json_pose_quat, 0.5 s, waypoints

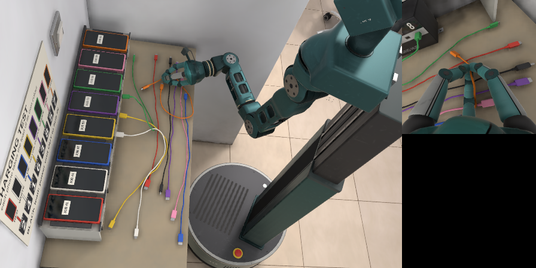R 514 -94 36, 78 29 -56, -14 -78 -61, 0, tips 0 -5 154, 7 4 155, -7 4 155. Base. Camera 205 733 1228, 7 -49 -87, -89 -41 17
{"arm": {"position": [0.514, -0.094, 0.036], "rotation": [0.262, -0.859, 0.200, -0.391], "gripper": 0.000, "thumb": [0.000, -0.005, 0.154], "index": [0.007, 0.004, 0.155], "middle": [-0.007, 0.004, 0.155]}, "base": [0.000, 0.000, 0.000]}

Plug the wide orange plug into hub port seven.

{"arm": {"position": [0.525, -0.083, 0.033], "rotation": [0.282, -0.859, 0.222, -0.366], "thumb": [0.000, 0.004, 0.149], "index": [-0.008, -0.005, 0.146], "middle": [0.007, -0.004, 0.147]}}
